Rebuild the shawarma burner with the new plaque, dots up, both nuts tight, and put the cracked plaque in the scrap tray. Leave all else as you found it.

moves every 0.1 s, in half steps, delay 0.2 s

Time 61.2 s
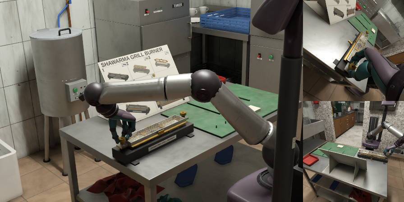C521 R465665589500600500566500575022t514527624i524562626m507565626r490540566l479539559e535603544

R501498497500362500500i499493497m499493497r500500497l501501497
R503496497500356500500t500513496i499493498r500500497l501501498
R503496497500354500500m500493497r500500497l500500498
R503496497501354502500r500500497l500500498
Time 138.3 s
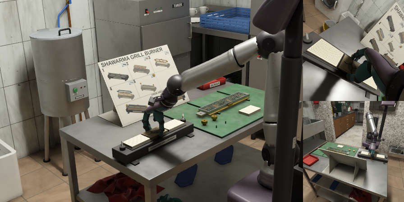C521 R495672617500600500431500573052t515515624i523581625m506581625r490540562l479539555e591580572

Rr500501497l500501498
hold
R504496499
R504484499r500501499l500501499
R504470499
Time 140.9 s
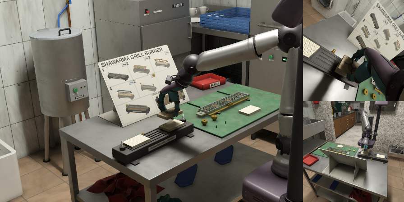C521 R513659634500600500431500573051t515514624i523580625m507580625r489542556l478542551e610579581

B510430500
B510428500
B510427500
B510426500
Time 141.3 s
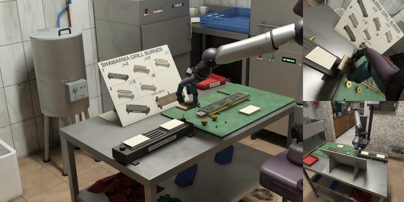C521 R533659654500600500431500573051t515514624i523580625m507580625r489542556l478542551e629579601

B510427500
B510430499
B509434499
R502498499 B509437500
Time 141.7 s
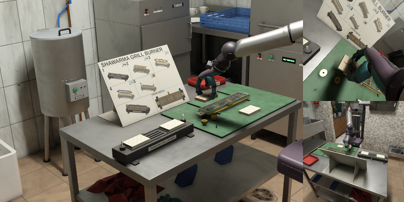C521 R555659676500600500431500573051t515514624i523580625m507580625r489542556l478542551e651579623

B508442500
B508448500
B506455500
B505462500
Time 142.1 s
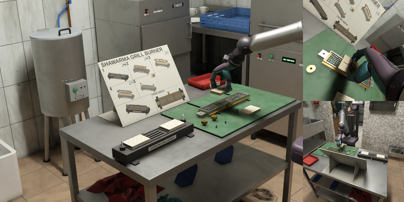C521 R574659694500600500431500573051t515514624i523580625m507580625r489542556l478542551e670579641

B504470500
B503479500
B502487500
hold
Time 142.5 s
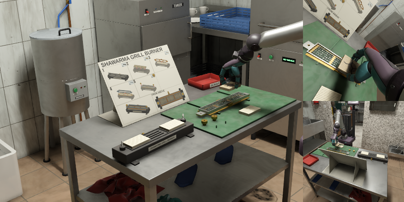C521 R585659705500600500431500573051t515514624i523580625m507580625r489542556l478542551e682579653

hold
hold
hold
hold
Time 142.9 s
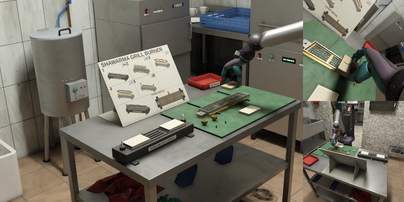C521 R586659706500600500431500573051t515514624i523580625m507580625r489542556l478542551e685579655

R508498527500502500500
R510498558
R518498596500504500500
R520500618500506500500
R522498630501508502500
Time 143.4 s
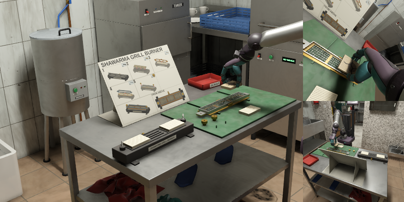C521 R586658709500600500432500573051t515514624i523580625m507580625r489542556l478542551e684579657

R520500637501508502500
R514498639501508502500t500515498i500492499m499493499r500501500
R506498640500506500500
R496498640500506500500e481550599
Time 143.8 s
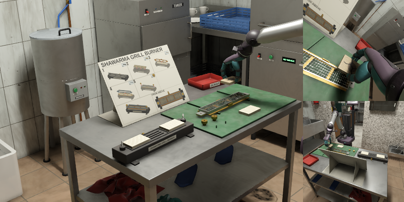C521 R589659728500600499434500575051t515514624i523580625m507580625r489542556l478542551e684582668

R486500637502508499500e470558600
R473500635
R461500631503508501500
R448500627501508502500
